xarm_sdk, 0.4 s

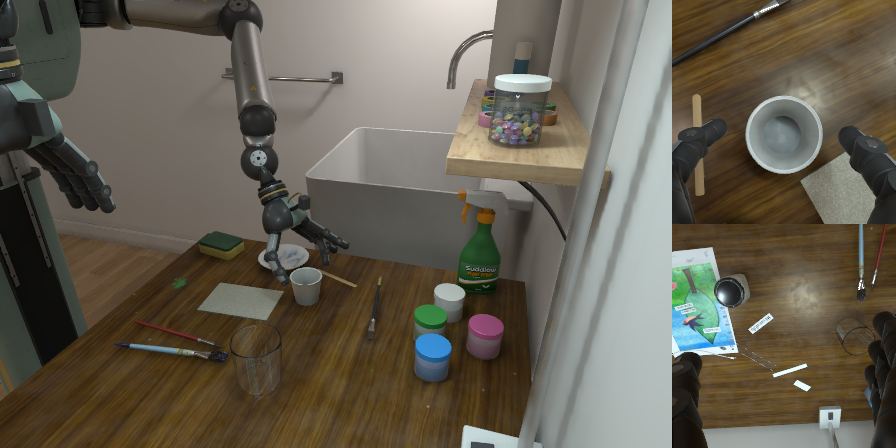R 531 -368 356, 0 0 -100, 0 100 0, 126, tips 0 -75 145, 23 74 147, 0 74 147, -23 74 147. L 653 53 74, 50 -29 -82, -50 -87 0, 86, tips 0 52 145, 23 -99 132, 0 -52 147, -23 -99 132. Camera 969 -677 567, -29 85 -45, 95 31 -1
right.set_servo_cartesian([531.1, -367.7, 355.8, 179.9, -0.1, 180.0])
right.set_gripper_position(850)
right.move_thumb(0.0, -75.3, 145.1)
right.move_index(23.0, 73.6, 146.7)
right.move_middle(0.0, 73.6, 146.7)
right.move_ring(-23.0, 73.6, 146.7)
left.set_servo_cartesian([652.6, 53.0, 74.4, -179.9, -35.0, -30.0])
left.set_gripper_position(582)
left.move_thumb(0.0, 52.4, 145.1)
left.move_index(23.0, -99.4, 132.1)
left.move_middle(0.0, -51.7, 146.7)
left.move_ring(-23.0, -99.4, 132.1)

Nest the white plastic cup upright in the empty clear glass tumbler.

right.set_servo_cartesian([531.0, -367.6, 356.0, 180.0, -0.1, 180.0])
left.set_servo_cartesian([653.1, 52.2, 59.4, -179.9, -35.1, -30.0])
left.set_gripper_position(423)
left.move_thumb(0.0, 43.2, 145.2)
left.move_index(23.0, -102.3, 129.3)
left.move_middle(0.0, -37.3, 146.7)
left.move_ring(-23.0, -102.3, 129.3)
